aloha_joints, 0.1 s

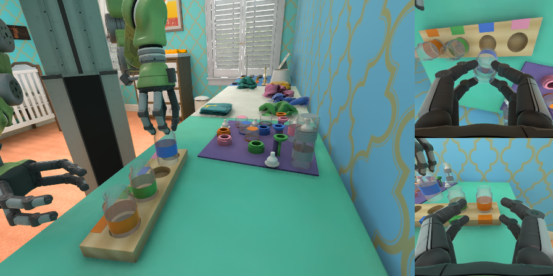R joints -1 -7 21 62 -109 67 150, 552 19 96, 51 85 -14, 86 -52 0, 61, tips 18 -38 147, 18 38 147, -18 38 147, -18 -38 147. L joints 6 -29 65 80 52 -134 8, 462 226 155, 17 -2 -98, -78 60 -15, 22, tips 19 20 146, 18 -18 146, -18 -18 146, -18 19 146. Torso joints 719. Base. Camera 925 160 322, -85 33 -40, 38 92 -5
[0.098, -0.504, 1.135, 1.391, 0.905, -2.343, 0.135, 0.17, 0.019, 0.020, 0.146, 0.018, -0.018, 0.146, -0.018, -0.018, 0.146, -0.018, 0.019, 0.146, -0.011, -0.120, 0.360, 1.081, -1.903, 1.175, 2.615, 0.48, 0.018, -0.038, 0.147, 0.018, 0.038, 0.147, -0.018, 0.038, 0.147, -0.018, -0.038, 0.147, 0.719, 0.000, 0.000, 0.000]

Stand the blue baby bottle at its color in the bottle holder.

[0.043, -0.515, 1.093, 1.435, 0.911, -2.343, 0.132, 0.05, 0.018, 0.011, 0.143, 0.018, -0.004, 0.141, -0.018, -0.004, 0.141, -0.018, 0.003, 0.140, -0.012, -0.126, 0.378, 1.067, -1.902, 1.175, 2.613, 0.48, 0.018, -0.038, 0.147, 0.018, 0.039, 0.147, -0.018, 0.039, 0.147, -0.018, -0.039, 0.147, 0.718, 0.000, 0.000, 0.000]
